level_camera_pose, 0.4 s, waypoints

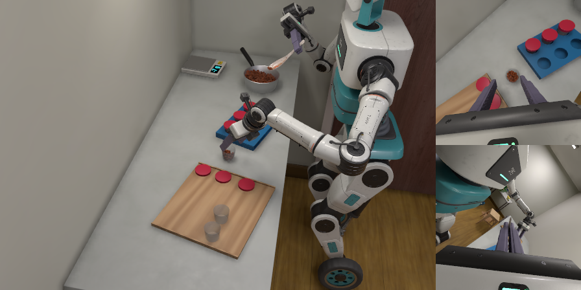R 322 800 1588, -1 19 -98, -71 -69 -13, 3. L 59 989 1230, -34 84 42, 81 3 59, 67. Base. Camera 1091, 1 63 78, 100 -1 0
R581700647499519402429431487003 L515747558466584542581503559067 B500500500

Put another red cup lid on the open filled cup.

R581700647499519402429431487000 L521747543494588547600503507070
